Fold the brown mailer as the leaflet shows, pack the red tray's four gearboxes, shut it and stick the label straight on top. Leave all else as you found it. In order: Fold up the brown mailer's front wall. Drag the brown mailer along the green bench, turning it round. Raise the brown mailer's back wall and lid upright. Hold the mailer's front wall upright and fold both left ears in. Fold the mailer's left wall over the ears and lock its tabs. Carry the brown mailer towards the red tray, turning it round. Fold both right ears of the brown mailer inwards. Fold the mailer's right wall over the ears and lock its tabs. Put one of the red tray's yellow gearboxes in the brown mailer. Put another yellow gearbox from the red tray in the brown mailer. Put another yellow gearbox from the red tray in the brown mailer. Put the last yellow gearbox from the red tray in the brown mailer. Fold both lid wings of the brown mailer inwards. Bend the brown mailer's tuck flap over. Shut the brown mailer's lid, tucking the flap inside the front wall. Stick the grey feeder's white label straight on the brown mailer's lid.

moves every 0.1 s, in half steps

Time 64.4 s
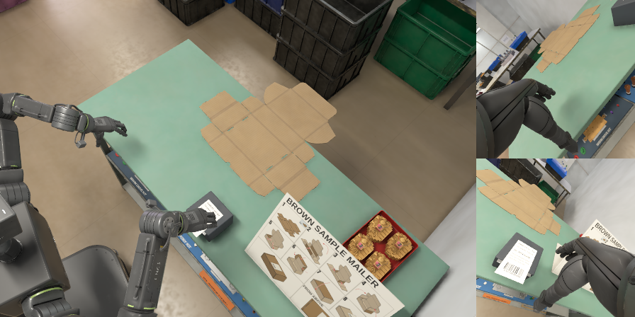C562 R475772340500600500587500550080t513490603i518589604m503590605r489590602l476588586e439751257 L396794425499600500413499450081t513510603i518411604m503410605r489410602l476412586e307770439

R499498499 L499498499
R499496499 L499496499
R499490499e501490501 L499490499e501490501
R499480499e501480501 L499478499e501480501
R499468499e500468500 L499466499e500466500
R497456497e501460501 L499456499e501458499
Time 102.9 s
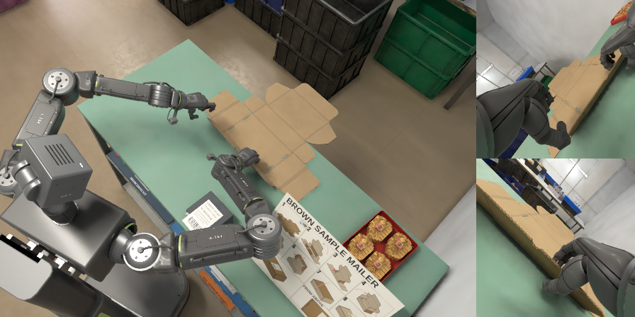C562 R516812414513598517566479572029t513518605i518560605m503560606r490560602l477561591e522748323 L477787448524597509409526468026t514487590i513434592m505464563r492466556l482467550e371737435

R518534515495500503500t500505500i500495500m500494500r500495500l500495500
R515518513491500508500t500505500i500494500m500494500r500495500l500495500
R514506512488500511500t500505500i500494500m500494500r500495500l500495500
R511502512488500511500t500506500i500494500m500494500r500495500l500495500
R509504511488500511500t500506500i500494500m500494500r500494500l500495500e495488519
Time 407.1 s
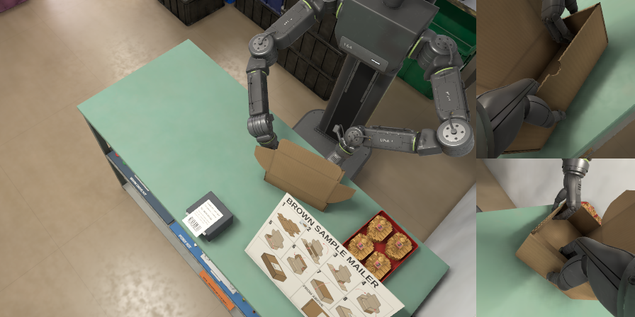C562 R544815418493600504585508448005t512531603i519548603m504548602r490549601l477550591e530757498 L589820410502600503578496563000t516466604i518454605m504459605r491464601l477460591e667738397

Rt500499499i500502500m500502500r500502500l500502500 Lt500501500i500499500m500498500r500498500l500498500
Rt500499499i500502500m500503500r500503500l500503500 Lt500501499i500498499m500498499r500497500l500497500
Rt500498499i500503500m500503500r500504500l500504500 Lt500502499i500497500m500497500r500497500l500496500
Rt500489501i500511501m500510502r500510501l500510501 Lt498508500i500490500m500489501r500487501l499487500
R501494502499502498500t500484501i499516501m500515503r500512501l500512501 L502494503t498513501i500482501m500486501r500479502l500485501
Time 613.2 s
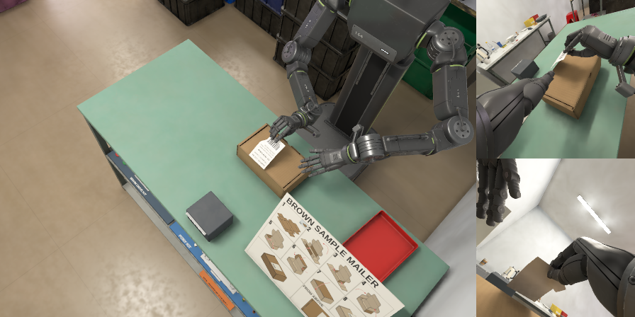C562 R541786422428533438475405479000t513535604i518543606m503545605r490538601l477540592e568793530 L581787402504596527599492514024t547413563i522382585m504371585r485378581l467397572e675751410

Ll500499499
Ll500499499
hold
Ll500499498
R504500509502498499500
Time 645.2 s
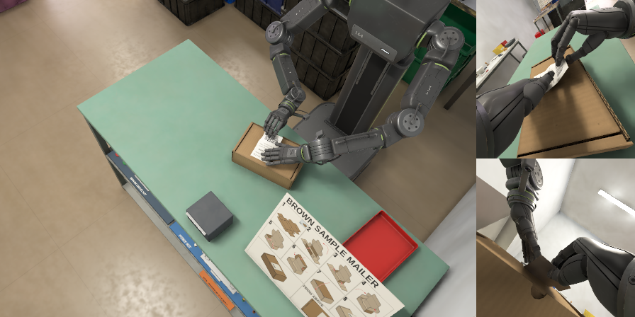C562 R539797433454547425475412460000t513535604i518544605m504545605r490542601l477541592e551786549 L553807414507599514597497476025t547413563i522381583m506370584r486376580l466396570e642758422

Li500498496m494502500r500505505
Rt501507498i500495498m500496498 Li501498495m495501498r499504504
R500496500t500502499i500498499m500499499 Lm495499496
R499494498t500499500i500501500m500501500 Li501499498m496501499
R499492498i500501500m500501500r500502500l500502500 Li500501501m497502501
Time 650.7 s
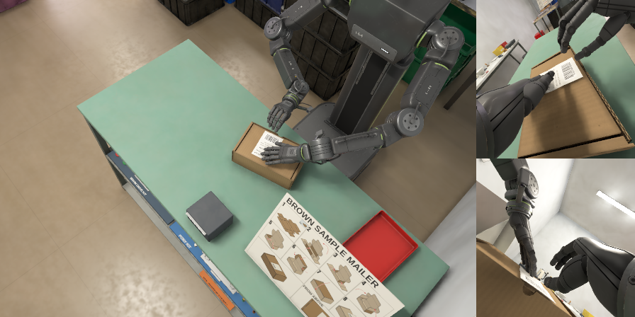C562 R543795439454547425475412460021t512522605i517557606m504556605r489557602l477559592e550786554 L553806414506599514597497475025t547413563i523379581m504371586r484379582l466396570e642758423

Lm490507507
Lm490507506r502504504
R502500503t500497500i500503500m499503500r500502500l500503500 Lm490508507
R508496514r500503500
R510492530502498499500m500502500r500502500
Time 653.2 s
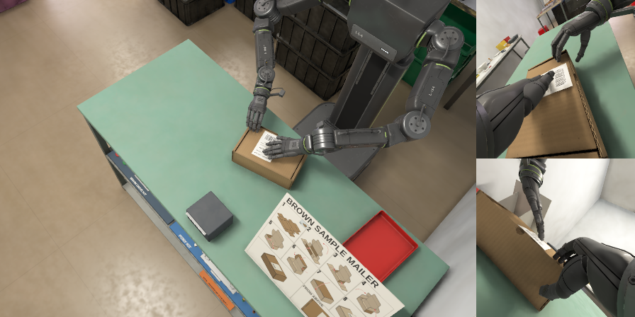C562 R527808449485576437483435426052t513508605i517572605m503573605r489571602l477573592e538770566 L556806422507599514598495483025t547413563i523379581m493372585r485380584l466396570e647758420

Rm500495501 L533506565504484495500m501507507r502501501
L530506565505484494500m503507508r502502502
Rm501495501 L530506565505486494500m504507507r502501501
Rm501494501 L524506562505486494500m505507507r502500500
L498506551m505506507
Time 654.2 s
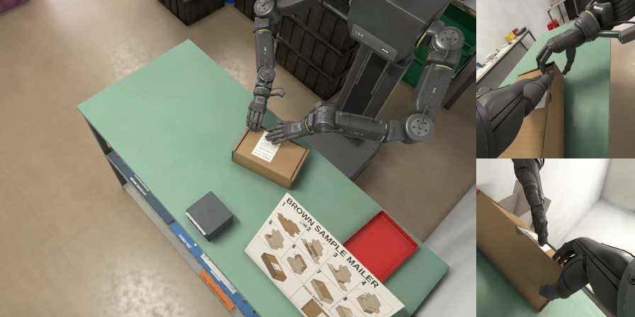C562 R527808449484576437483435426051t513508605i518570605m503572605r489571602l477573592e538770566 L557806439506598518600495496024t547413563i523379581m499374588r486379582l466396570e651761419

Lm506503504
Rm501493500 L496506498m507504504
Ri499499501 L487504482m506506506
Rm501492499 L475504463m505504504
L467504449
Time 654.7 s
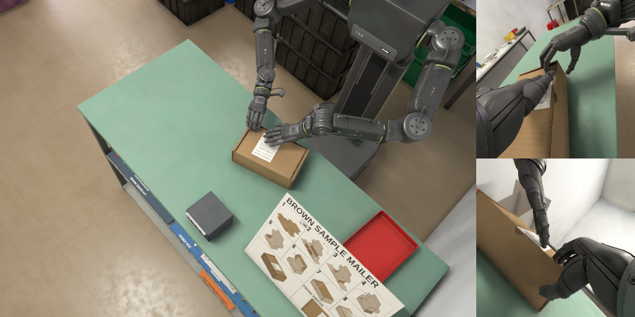C562 R527808449484576437483435426051t513508605i518571605m503572605r489571602l477573592e538770566 L554806435506598518600494495024t547413563i523379581m512374589r486378582l466396570e650761420

L466504441m499502501
Rm500491499 L465504436m497502502
Ri500498500m500490499 L471504437i499500500m495501501r499500500
L487504440m494500501e473482507
L507504442m493500501
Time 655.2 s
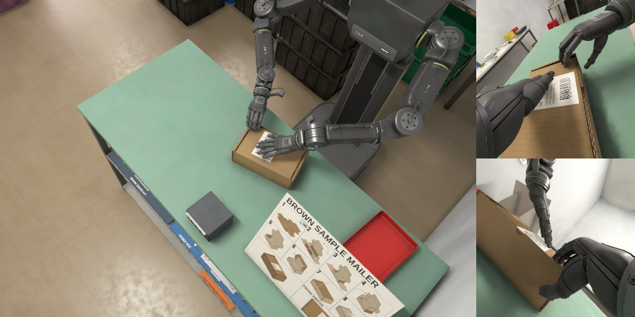C562 R527808449485576437483435426051t513508605i518570605m503572605r489571602l477573592e538770566 L548806423507598518600494494025t547413563i523379581m511372586r486377581l466396570e642758423

L530504450m492500501r498501501
Rm501489499 L549504461m492501502
L557504483r497502501
L556504505m493502502r498502501
Rm500489499 L548504531m494503502r499502502
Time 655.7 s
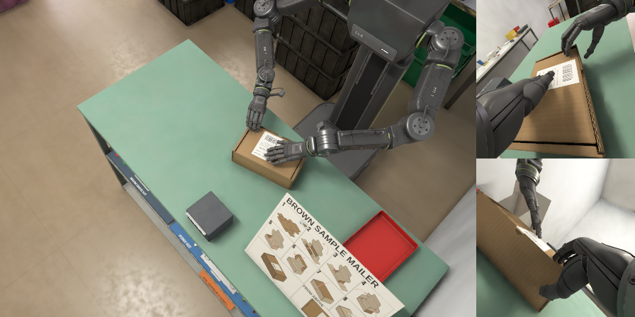C562 R527808449485576436483435426051t513508605i518570605m504572605r489571602l477573592e538770566 L558806419507598518600494495026t547413563i522379581m502369583r483377580l466396570e650758419

L543504548r500503503
Ri500499500m500488499 L539504559m498505505r501504504
L537504563m499506506r501502502
L536504563m499506507r502503503
L536502558m501504504r502502502e527500493
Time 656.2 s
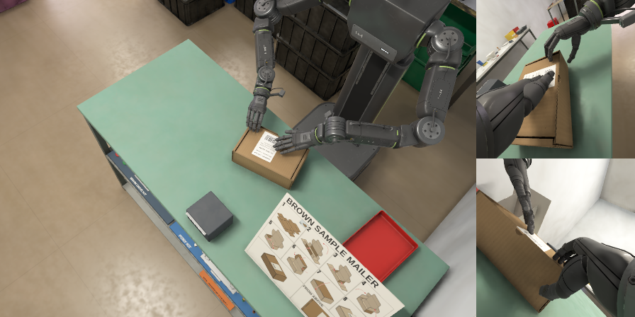C562 R527808449485576436483435426050t513508605i518570605m503572605r489571602l477573592e538770566 L565806429506598517600494496025t547413563i522379581m497371584r484379582l466396570e659760416

L529486539m502503504r502501501
L525466517m504503504r501500501
Rm501488498 L538438494m504502504r500500501
Ri499500500 L560422480m505499499
Rm501487498 L584420472m503498498r500499499
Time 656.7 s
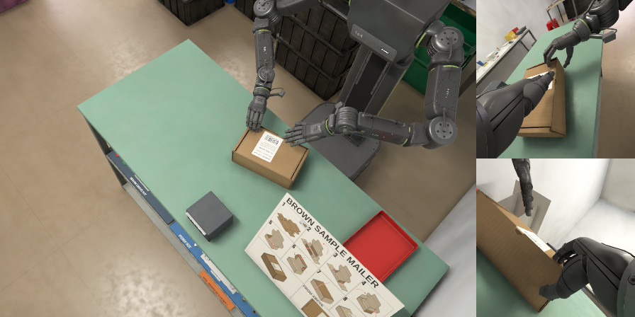C562 R527808449485576436483435426050t513508605i518570605m504571605r489571602l477573592e538770566 L572797433507598517600493496024t547413563i522379581m502374589r485380583l466396570e666756413

L599430472m502498497
Ri501500500 L610442473
Ri501500500 L615452474m500499499
L618456475
L609462479
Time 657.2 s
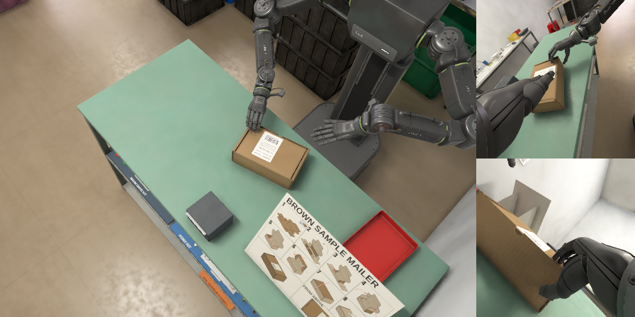C562 R527808449485576436483435426050t513508605i518570605m504571605r489571602l477573592e538770566 L595785427507598517600494496025t547413563i522379581m504371585r486379582l466396570e689749410

L575474487
hold
hold
Rm500486499 L502500499
hold
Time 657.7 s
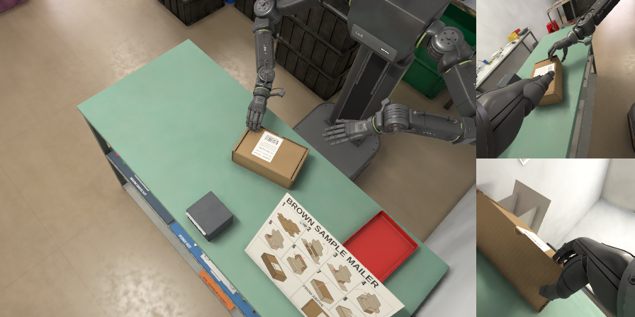C562 R527808449485576436483435426050t513508605i518570605m504571605r489571602l477573592e538770566 L605781425508598518600493495025t547413563i522379581m504371586r486379582l466396570e698746411

R501508502
R500494500i499500500m500486498
R498472504t500497500i499504500m500490499r500504500l500502500
R492444516t500491500i500510500m500498500r500509500l500506498
R487422537t500491500m500508501r500509500l500507498
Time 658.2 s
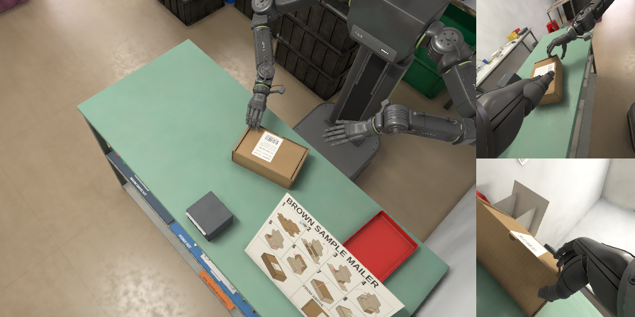C562 R526802450485577437482436426056t513502605i517577605m503565605r489577602l477576591e536766567 L605782424508598518600493495025t547413563i522379581m504371586r486379582l466396570e698746411

R482418560m500515501l500506498e476422555
R480428577m500513500
R480442590
R480450594m500504499
R483454598
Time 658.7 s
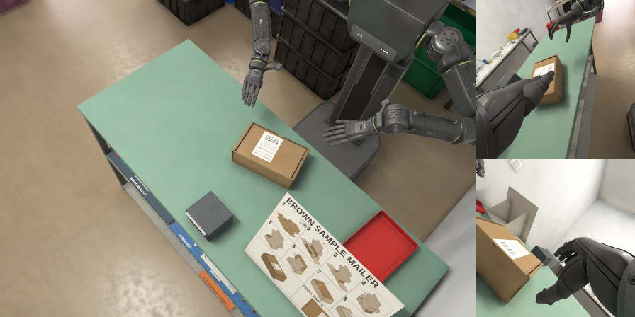C562 R522788467485577438482436425069t513498605i518580605m503580605r489581602l477582589e534751582 L605782425508598518600493495025t547413563i522379581m504371586r486379582l466396570e698746411

R485458591
R489472563
R495486531
hold
hold
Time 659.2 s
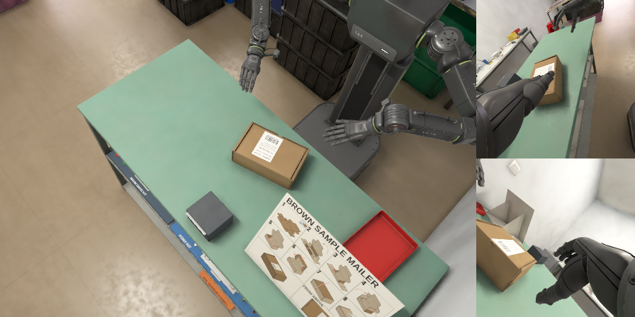C562 R520783477485577438482436425070t513498605i518580605m503581605r489581602l477582589e537745594 L605782425508598518600493495025t547413563i522379581m504371586r486379582l466396570e698746411

hold
hold
hold
R502498503
R502498503
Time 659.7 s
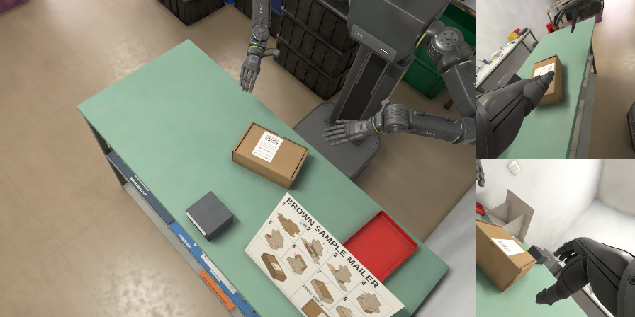C562 R520783477485577438482436425070t513498605i518580605m503581605r489581602l477582589e537745594 L605781425508598518600493495025t547413563i522379581m504371586r486379582l466396570e698746411

hold
hold
hold
hold
hold
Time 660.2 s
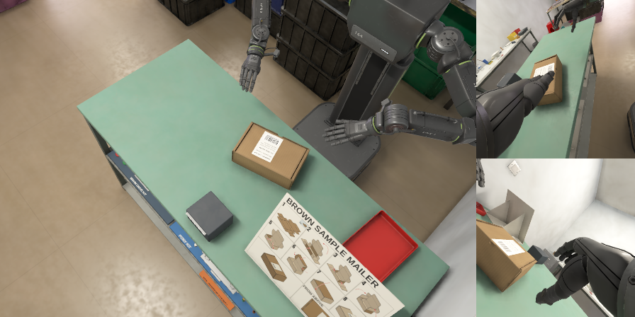C562 R520783477485577438482436425070t513498605i518580605m503581605r489581602l477582589e537745594 L605782425508598518600493495025t547413563i522379581m504371586r486379582l466396570e698746411

done
